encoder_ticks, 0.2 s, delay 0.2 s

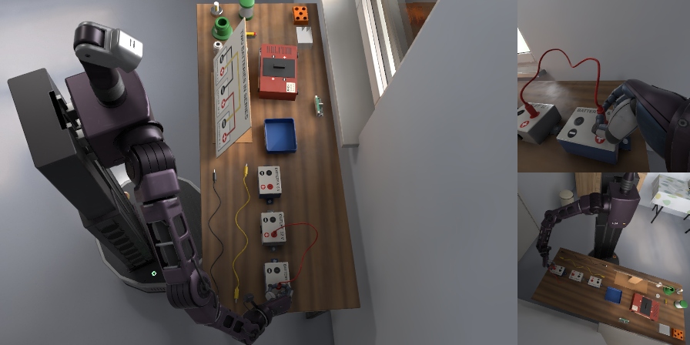R joints -22 67 -29 51 22 52 101, 294 -500 72, 40 65 -64, 89 -46 9, 3, tips 16 26 90, 15 46 92, 6 38 52, -9 36 47, -18 35 43. Torso joints 727. Base. Camera 57 -622 1503, 22 31 -92, 90 -43 7
1797,2809,1722,2632,2295,2638,3195,3,16,26,90,15,46,92,6,38,52,-9,36,47,-18,35,43,727,0,0,2048

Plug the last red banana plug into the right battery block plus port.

1822,2795,1708,2607,2277,2645,3203,0,17,49,76,21,23,73,6,38,52,-9,36,47,-18,35,43,727,0,0,2048
